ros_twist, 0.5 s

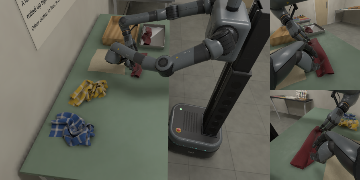R 580 -86 60, -49 -8 -87, -7 100 -5, 21, tips 17 28 123, 25 66 124, 6 65 125, -13 40 67. L 563 89 56, -48 -7 -87, -8 100 -4, 21, tips 17 -28 124, 25 -66 125, 6 -65 124, -13 -40 67. Base. Camera 302 1114 963, 16 -66 -73, -97 -24 1

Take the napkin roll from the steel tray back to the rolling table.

right_twist: {linear: {x: -0.005, y: -0.009, z: 0.010}, angular: {x: -0.03, y: -0.11, z: -0.16}}
right_gripper: {position: 0.043}
right_thumb: {thumb_x: 0.000, thumb_y: -0.026, thumb_z: 0.000}
right_index: {index_x: 0.002, index_y: 0.026, index_z: 0.000}
right_middle: {middle_x: 0.000, middle_y: 0.026, middle_z: 0.000}
right_ring: {ring_x: 0.000, ring_y: 0.000, ring_z: 0.000}
left_twist: {linear: {x: -0.004, y: 0.001, z: 0.010}, angular: {x: 0.05, y: -0.09, z: 0.17}}
left_gripper: {position: 0.040}
left_thumb: {thumb_x: 0.000, thumb_y: 0.021, thumb_z: 0.001}
left_index: {index_x: 0.002, index_y: -0.022, index_z: 0.002}
left_middle: {middle_x: 0.000, middle_y: -0.022, middle_z: 0.000}
left_ring: {ring_x: 0.000, ring_y: 0.000, ring_z: 0.000}
cmd_vel: {linear: {x: 0.000, y: 0.000}, angular: {z: 0.000}}
